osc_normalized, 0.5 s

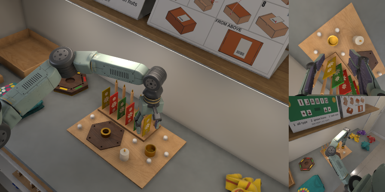R 680 -348 147, -1 1 -100, -80 60 1, 68. Base. Camera -28 -775 1025, 63 41 -66, 61 -79 9

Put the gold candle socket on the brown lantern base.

[-0.024, -0.183, -0.394, 0.000, 0.000, 0.000, -0.13, 0.000, 0.000, 0.000]
